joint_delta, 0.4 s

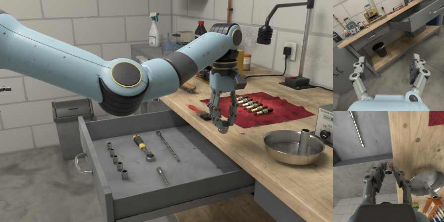R joints 33 59 66 47 -107 -61, 418 -682 224, -3 -5 -100, 62 -78 2, 24. L joints 39 30 26 104 -92 43, 568 351 124, 38 -91 -17, -86 -28 -43, 104. Torso joints 465. Camera -372 -862 557, 86 38 -35, 40 -92 -1

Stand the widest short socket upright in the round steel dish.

R557502438425549267476
